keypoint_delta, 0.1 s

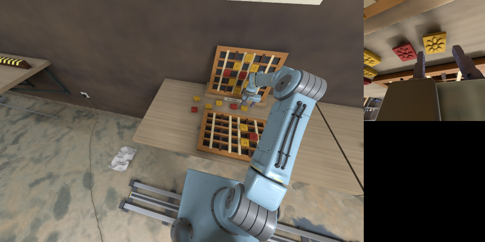R 421 608 588, 0 100 0, 95 0 -32, 51. Base. Camera 657, 0 81 59, 100 0 0

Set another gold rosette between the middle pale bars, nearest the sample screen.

R500514502500500501500500499 B500500500
